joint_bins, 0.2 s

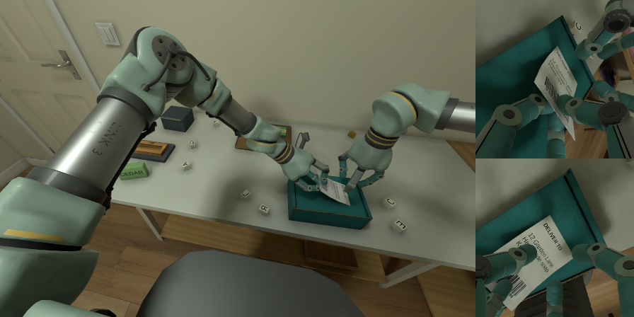R joints 107 43 -112 101 -107 92 -5, 506 -240 938, 0 0 -100, -85 -53 0, 42, tips 0 -29 147, 25 14 147, -25 14 147. L joints 109 2 -139 91 -131 -18 64, 502 -158 918, 2 -77 -63, 3 -63 77, 0, tips 0 10 145, 5 -1 146, -6 -2 146. Torso joints 335. Base. Camera 107 14 1372, 70 14 -70, 19 -98 0

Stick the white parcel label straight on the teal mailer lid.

128 128 128 128 128 128 129 75 128 128 128 128 128 128 128 128 128 131 119 119 125 128 127 133 2 128 128 128 128 128 128 128 128 128 128 128 128 128
